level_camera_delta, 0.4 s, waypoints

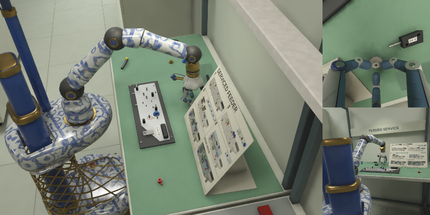R 78 1069 1221, 0 100 0, 76 0 65, 25, tips 0 -21 132, 17 10 133, -17 10 133. Base. Camera 1093, -4 67 74, 100 7 0

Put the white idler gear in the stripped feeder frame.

R501517500500500500493t500505500i496498500m503497500 B500500500
